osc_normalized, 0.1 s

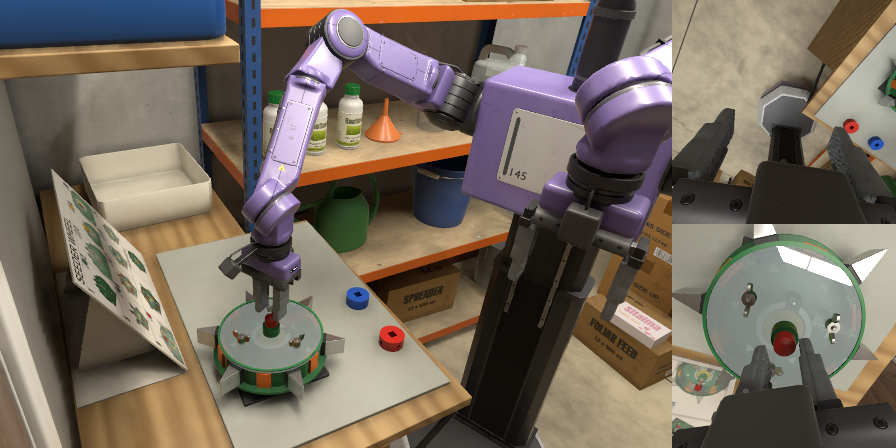R 539 -316 144, 0 0 -100, -10 99 0, 31. L 526 124 422, 0 0 -100, 0 -100 0, 94. Base. Camera 1067 184 770, -70 -49 -52, -61 79 7

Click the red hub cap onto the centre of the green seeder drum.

[0.000, 0.002, 0.098, 0.000, 0.000, 0.000, -0.48, 0.000, 0.000, 0.000, 0.000, 0.000, 0.000, -1.00, 0.000, 0.000, 0.000]
